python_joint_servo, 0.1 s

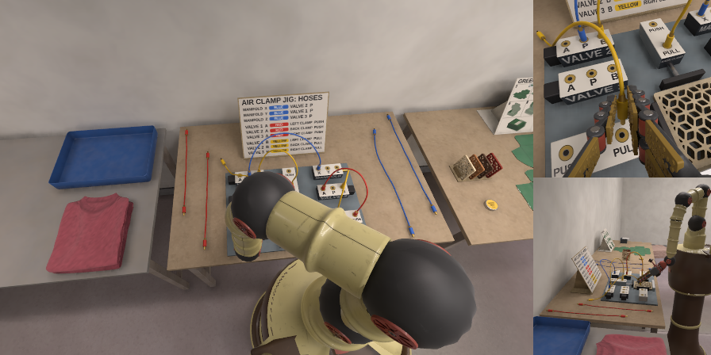R joints -35 -1 96 81 -115 45 -5, 447 77 122, 65 -32 -69, -44 -90 1, 15. Torso joints 431. Base. Camera 41 176 1106, 49 -15 -86, -29 -96 0
arm.servo_j([-0.611, -0.020, 1.684, 1.409, -2.015, 0.785, -0.093])
arm.gripper.move(0.015)
torso.move(0.431)
base.move(0.000, 0.000, 0.000)

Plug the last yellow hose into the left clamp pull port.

arm.servo_j([-0.609, -0.009, 1.684, 1.404, -2.027, 0.786, -0.082])
arm.gripper.move(0.000)
